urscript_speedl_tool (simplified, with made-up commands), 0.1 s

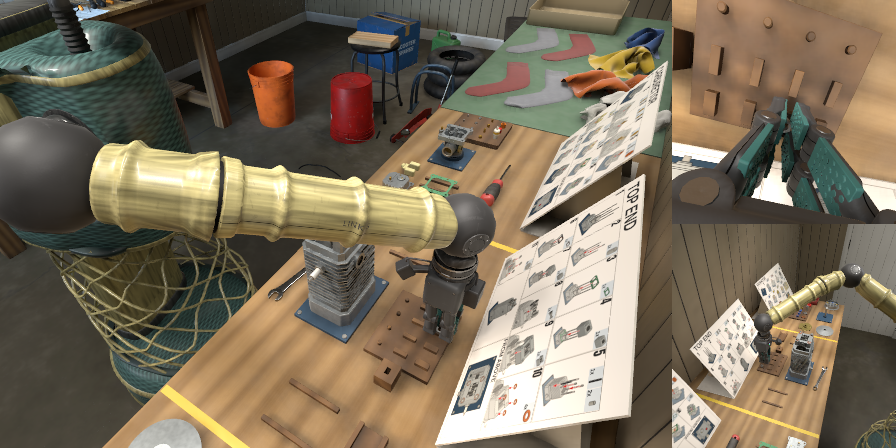R 155 618 427, 0 100 0, 56 0 83, 8. Base. Camera 655, -3 66 75, 100 4 0

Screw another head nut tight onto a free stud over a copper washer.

speedl(in_tool([0.009, -0.005, -0.102, 0.00, 0.00, -0.22]), a=5)
rq_move(237)
set_base([0.000, 0.000, 0.00])
